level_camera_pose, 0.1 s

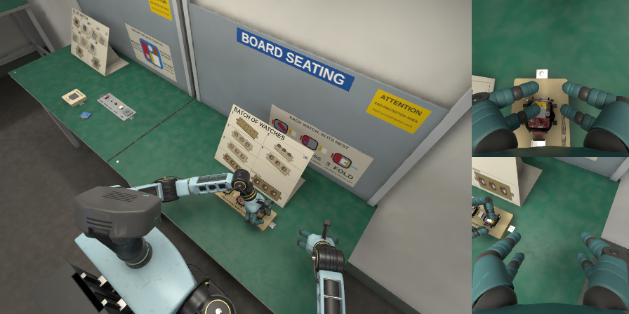R 283 906 311, 14 82 55, 97 1 -25, 87, tips 19 -52 131, 19 52 131, -19 52 131, -19 -52 131. L 120 1032 435, 44 82 -37, -64 0 -77, 28, tips 19 22 109, 19 -22 109, -19 -22 109, -19 22 109. Base. Camera 1891, 0 81 59, 100 0 0
R571726328514582555597501475087t500500500i500500500m500500500r500500500 L530758359544582463436500423028t500500500i500500500m500500500r500500500 B500500500

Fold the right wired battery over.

R571727328514582555597501475087r500501500 L529757360544582464436500423028r500501500
